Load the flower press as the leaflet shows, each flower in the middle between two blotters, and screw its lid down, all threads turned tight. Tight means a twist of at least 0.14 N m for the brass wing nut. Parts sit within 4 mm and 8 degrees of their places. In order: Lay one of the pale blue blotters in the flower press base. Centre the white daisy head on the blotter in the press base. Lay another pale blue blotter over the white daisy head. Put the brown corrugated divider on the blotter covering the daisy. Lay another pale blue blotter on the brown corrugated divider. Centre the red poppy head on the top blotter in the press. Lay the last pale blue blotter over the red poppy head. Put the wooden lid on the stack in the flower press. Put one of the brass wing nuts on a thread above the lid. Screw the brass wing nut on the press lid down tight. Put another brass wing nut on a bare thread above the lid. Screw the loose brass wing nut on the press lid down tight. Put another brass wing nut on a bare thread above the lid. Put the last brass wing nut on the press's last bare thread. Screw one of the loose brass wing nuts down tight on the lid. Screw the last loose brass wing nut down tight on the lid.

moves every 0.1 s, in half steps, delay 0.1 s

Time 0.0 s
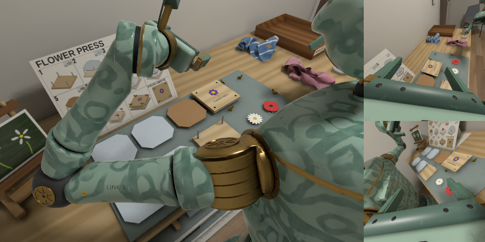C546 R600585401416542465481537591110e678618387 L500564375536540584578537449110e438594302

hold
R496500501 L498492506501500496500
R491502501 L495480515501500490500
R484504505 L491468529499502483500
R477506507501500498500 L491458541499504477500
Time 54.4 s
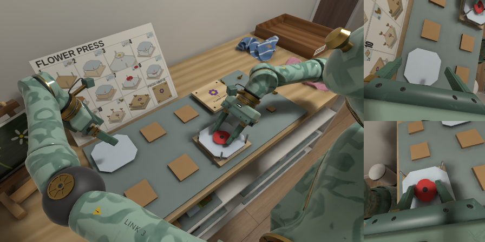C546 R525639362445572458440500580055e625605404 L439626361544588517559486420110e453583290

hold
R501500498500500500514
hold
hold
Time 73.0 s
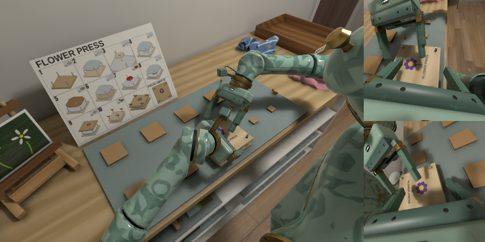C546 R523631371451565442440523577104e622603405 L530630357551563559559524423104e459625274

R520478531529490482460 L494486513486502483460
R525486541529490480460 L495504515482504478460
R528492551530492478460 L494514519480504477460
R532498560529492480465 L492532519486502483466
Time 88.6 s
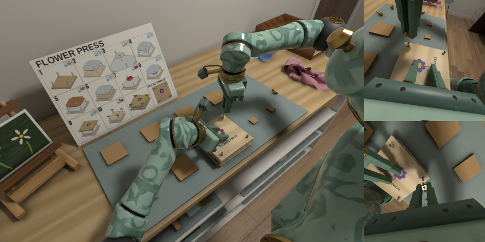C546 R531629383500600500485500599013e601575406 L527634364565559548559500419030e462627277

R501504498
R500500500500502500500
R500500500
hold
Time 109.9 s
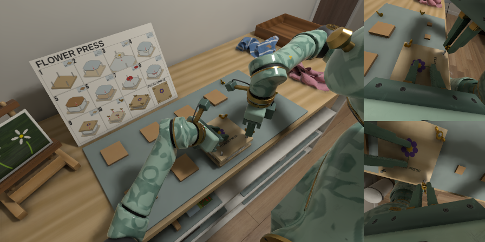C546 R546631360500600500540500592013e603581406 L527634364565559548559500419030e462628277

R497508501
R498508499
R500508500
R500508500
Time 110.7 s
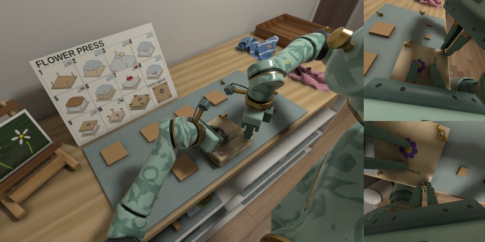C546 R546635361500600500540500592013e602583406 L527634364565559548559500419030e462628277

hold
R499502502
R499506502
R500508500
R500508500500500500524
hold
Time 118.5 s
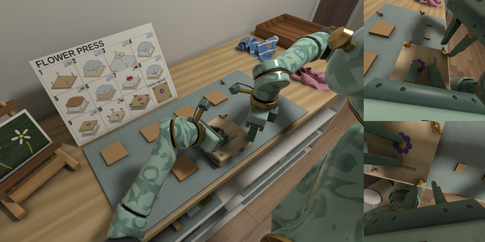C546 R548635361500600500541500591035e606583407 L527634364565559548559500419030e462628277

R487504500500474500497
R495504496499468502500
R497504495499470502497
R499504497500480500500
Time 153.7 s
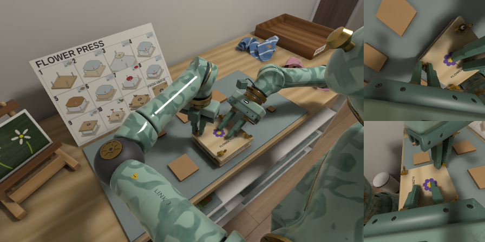C546 R527635364435559452441500580031e634610401 L508635367500600500589500454014e467587308

hold
L498498499500504500522
hold
hold
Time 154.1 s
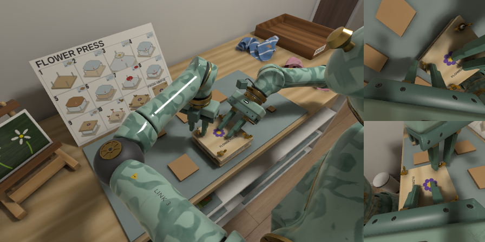C546 R527635364435559452441500580031e634611401 L508635367500600500588500453036e467587308

hold
L500494500
L498480499
L491472495500504500500
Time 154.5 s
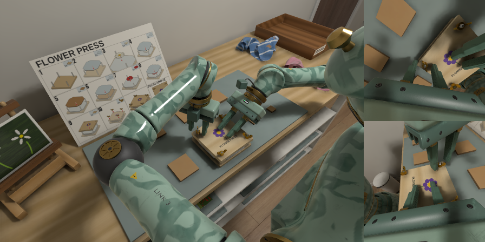C546 R527635364435559452441500580031e634611401 L508634367500600500588500453036e466587308

L483470488500514500500
L479478481500524500500
L482488478500532500500
L491498476500534500500
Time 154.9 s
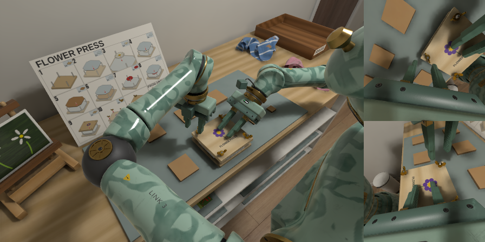C546 R527635364435559452441500580031e634611401 L504629364500600500581500442036e464582305

L504500472498536499500
L523500465500536500500
L540500460500536500500
L553500456498536499500
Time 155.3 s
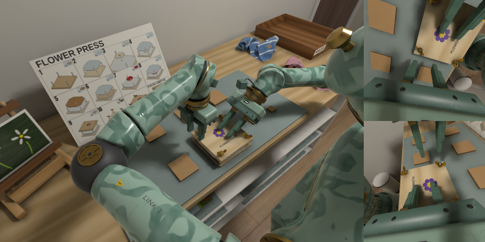C546 R527635364435559452441500580031e634611401 L507629357500600501563501422036e461581302

L564500455498534499500
L563500459500532500500
L552500466500530500500e512506514
L539500474498522499500
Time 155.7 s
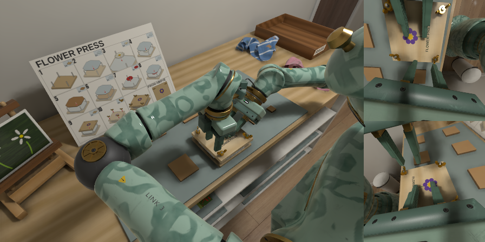C546 R527635364435559452441500580031e634611401 L519629348499600501542501409036e462580303

L527500481498510499500
L516500488
hold
hold
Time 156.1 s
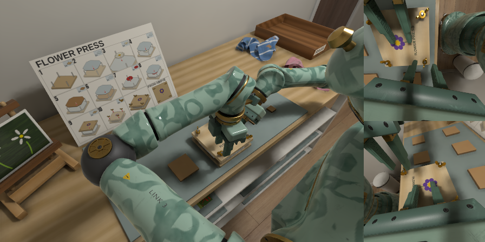C546 R527635364435559452441500580031e634610401 L524629344499600500535500406036e464581305

hold
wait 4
L504508495500502500500
L505518491
L504520493
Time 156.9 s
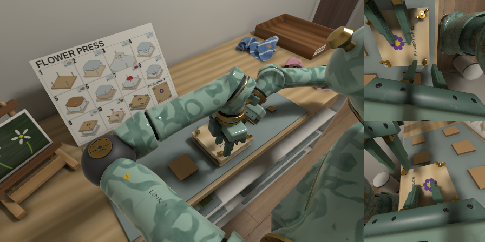C546 R527635364435559452441500580031e634610401 L524629344500600500535500406036e464582305

L503518497
L515512505
L531504508
L535500494
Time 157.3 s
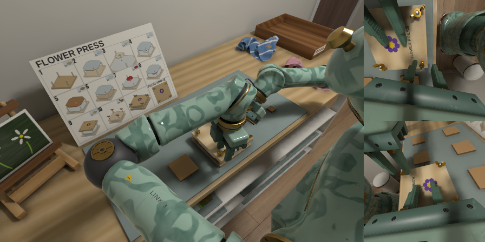C546 R527635364435559452441500580031e634610401 L526633343500600500534500406036e465584306

L528500477
L514500467
L503500463
L487500469
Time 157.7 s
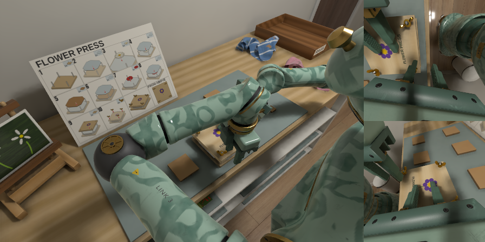C546 R527635364435559452441500580031e634610401 L531633340499600500534500406036e467585309

L469500478
L459500485
L457500491
L463498505e480502475
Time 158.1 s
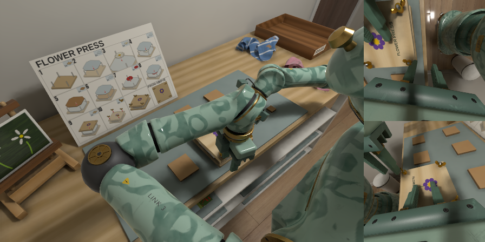C546 R527635364435559452441500580031e635610401 L527633335500600500534500406036e462585303

L472498523
L483500535
L494500538
L513500531
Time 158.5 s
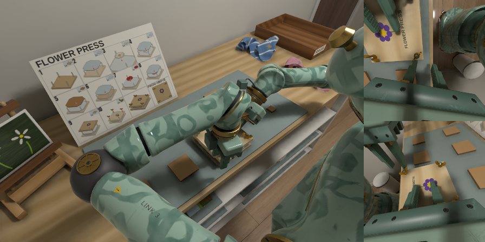C546 R527635364435559452441500580031e634610401 L521633338500600500534500406036e460585300

L531500522
L539500516
L541500511
L535500496
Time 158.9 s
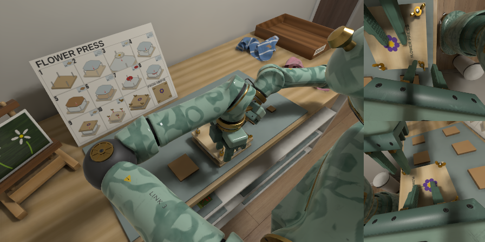C546 R527635364435559452441500580031e634610401 L526633343500600500534500406036e465584306

L527500479
L517500465
L506500462
L485500468
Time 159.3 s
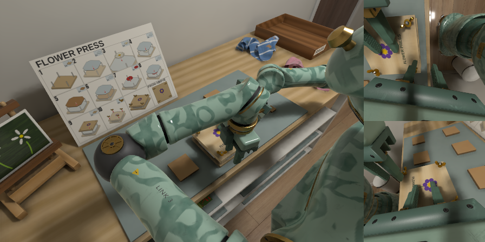C546 R527635364435559452441500580031e634610401 L532633340499600500534500406036e467585309

L469500478
L460500486
L456500493
L463500505
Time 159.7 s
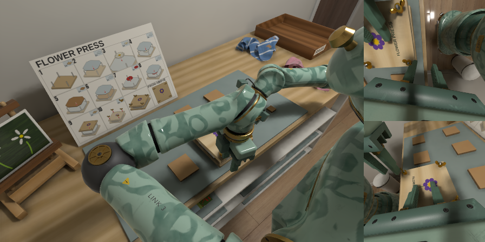C546 R527635364435559452441500580031e635610401 L527633335500600500534500406036e462585303

L473500521
L483500535e501502503
L494500538
L513500533
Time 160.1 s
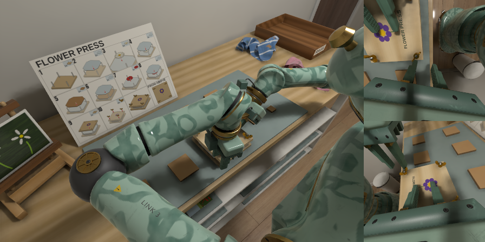C546 R527635364435559452441500580031e634610401 L521633338500600500534500406036e460584300

L526500523
L523500513
hold
hold
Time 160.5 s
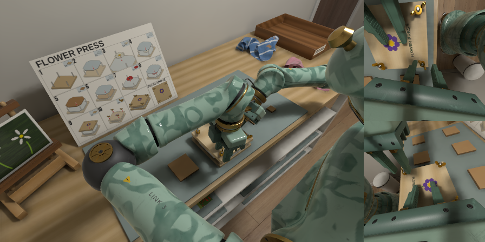C546 R527635364435559452441500580031e634610401 L524633343500600500534500406036e464584305

hold
hold
L518500503
L532500506
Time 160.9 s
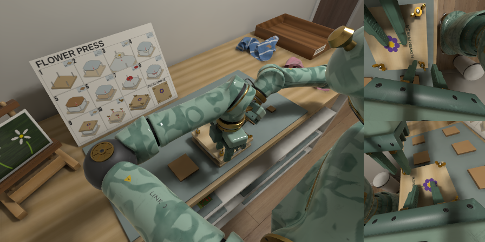C546 R527635364435559452441500580031e634610401 L525633343500600500534500406036e464584305

L535500494
L527500479
L514500467
L504500461
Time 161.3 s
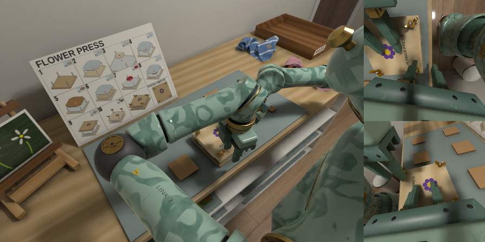C546 R527635364435559452441500580031e634610401 L531634342499600500534500406036e467585309

L487500469
L469500478
L459500485
L456500493
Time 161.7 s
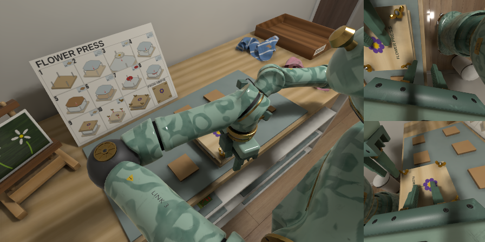C546 R527635364435559452441500580031e635610401 L529634335500600500534500406036e464585305

L463498505
L472498523
L483500535
L494500538e509504513
